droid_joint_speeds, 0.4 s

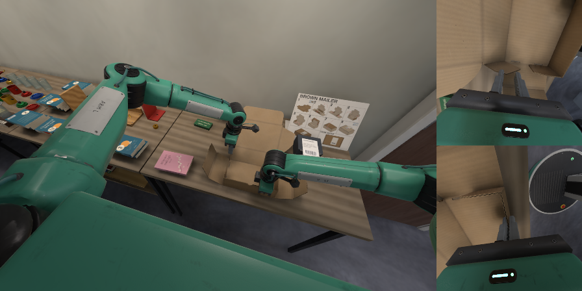R joints 73 29 -105 109 -113 73 -5, 463 -73 56, 1 1 -100, -100 -1 -1, 3. L joints 90 23 -115 87 94 -66 -28, 605 99 106, -5 0 -100, -100 1 5, 24. Torso joints 774. Base. Camera 128 22 710, 61 18 -77, 29 -96 0

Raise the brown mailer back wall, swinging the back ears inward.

[0.00, 0.00, 0.00, -0.01, 0.00, 0.00, -0.01, 0.98, -0.01, 0.09, -0.11, 0.41, -0.36, 0.15, 0.43, 0.78, 0.001, 0.000, 0.000, 0.000]
